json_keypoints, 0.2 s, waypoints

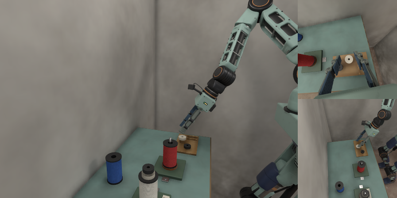R 482 7 91, 53 6 -84, 12 -99 0, 51. Camera 388 787 437, 31 -91 -27, -95 -32 0
{"arm": {"points": [418.4, -0.2, 192.7, 478.1, 42.2, 91.4, 486.4, -27.9, 91.5]}}

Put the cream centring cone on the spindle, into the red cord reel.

{"arm": {"points": [418.5, -0.5, 183.7, 478.4, 41.2, 82.1, 486.6, -28.9, 82.7]}}
